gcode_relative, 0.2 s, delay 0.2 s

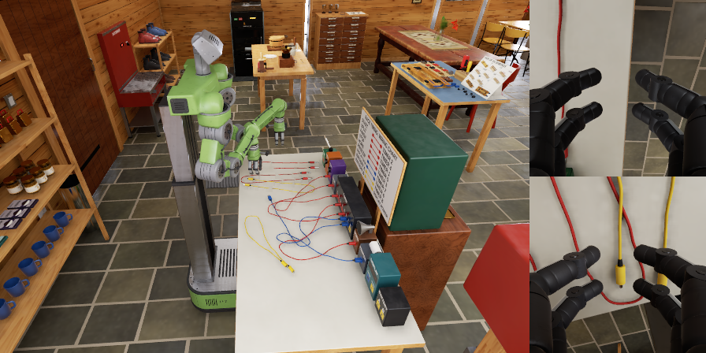R 241 143 871, 6 -2 -100, -28 -96 0, 30, tips 18 -23 147, 18 23 146, -18 23 147, -18 -23 146. L 399 412 902, 0 0 -100, 0 100 0, 30, tips 18 23 147, 18 -23 147, -18 -23 147, -18 23 147. Base. Camera 239 -1412 1918, 3 82 -57, 100 -5 -3

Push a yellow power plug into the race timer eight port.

T1 G91 G1 X0.1 Y0.9 Z-1.1 A0.2 B0.3 C0.0 S30.0
T2 G91 G1 X0.3 Y0.2 Z-0.2
